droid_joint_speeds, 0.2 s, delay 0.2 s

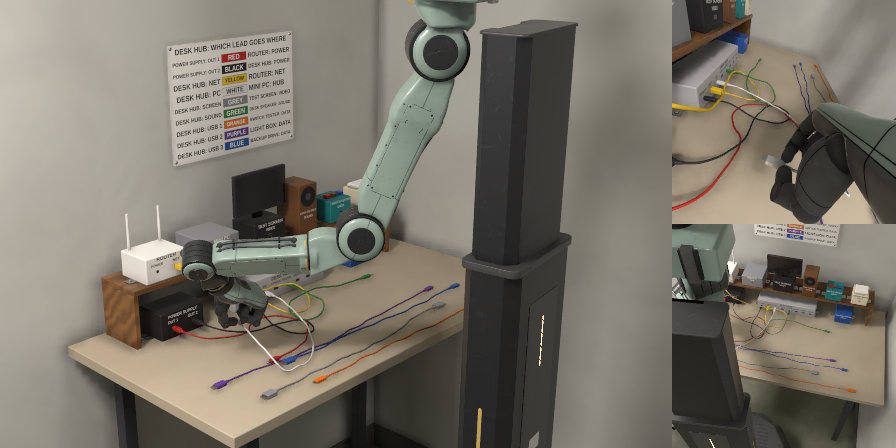R joints -38 16 71 -33 -112 152, 495 146 854, 28 -13 -95, -41 -91 0, 0, tips 22 42 128, 24 68 131, 8 54 76, -14 51 67. Torso joints 789. Base. Camera -857 1601 1760, 56 -76 -32, -80 -59 0

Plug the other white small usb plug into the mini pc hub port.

[0.00, 0.00, -0.01, 0.00, 0.00, 0.00, 0.99, -0.002, -0.027, 0.018, -0.008, 0.025, 0.017, 0.000, 0.000, 0.000, 0.000, 0.000, 0.000, 0.000, 0.000, 0.000, 0.00]
